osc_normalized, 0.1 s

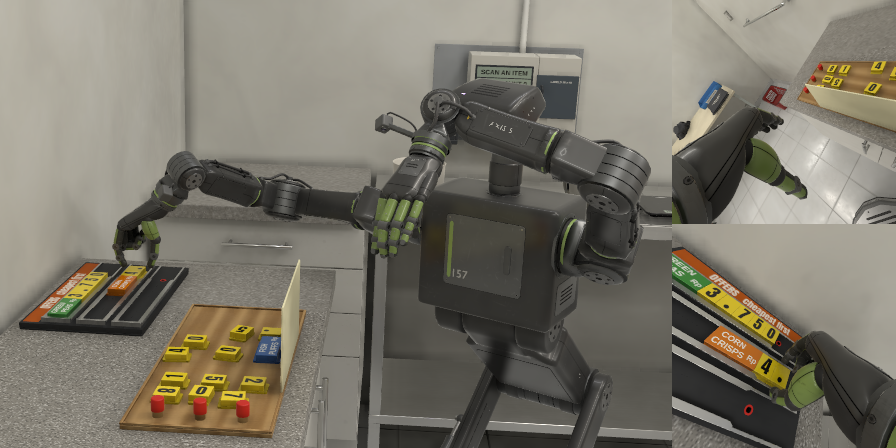R 353 -675 48, 2 1 -100, 49 -87 0, 27, tips 15 18 124, 15 75 125, 7 43 72, -10 40 63, -21 39 56. L 426 -9 238, 0 0 -100, -100 0 0, 96, tips 15 12 123, 21 -106 124, 4 -106 125, -13 -107 122, -28 -104 102. Base. Camera 1713 714 671, -81 -53 -27, -55 83 3

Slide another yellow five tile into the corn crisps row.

[0.039, 0.124, 0.018, -0.003, -0.003, 0.096, 0.45, 0.000, 0.000, 0.000, 0.000, 0.000, 0.000, 0.000, 0.000, 0.000, 0.000, 0.000, 0.000, 0.000, 0.000, 0.000, 0.000, 0.000, 0.000, 0.000, 0.000, 0.000, -1.00, 0.000, 0.000, 0.000, 0.000, 0.000, 0.000, 0.000, 0.000, 0.000, 0.000, 0.000, 0.000, 0.000, 0.000, 0.000, 0.000, 0.000, 0.000]
